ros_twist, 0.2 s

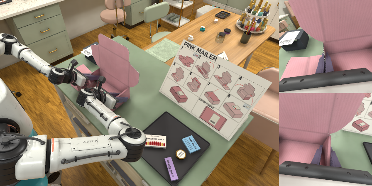R 544 -93 28, 77 0 -64, -1 -100 -1, 26. L 562 133 22, 82 -1 -57, -1 -100 0, 3. Base. Camera 107 -594 776, 51 45 -74, 66 -75 0

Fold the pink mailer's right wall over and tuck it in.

right_twist: {linear: {x: -0.003, y: -0.018, z: 0.000}, angular: {x: 0.00, y: 0.00, z: 0.00}}
right_gripper: {position: 0.017}
left_twist: {linear: {x: 0.000, y: 0.000, z: 0.000}, angular: {x: 0.00, y: 0.00, z: 0.00}}
left_gripper: {position: 0.000}
cmd_vel: {linear: {x: 0.000, y: 0.000}, angular: {z: 0.00}}
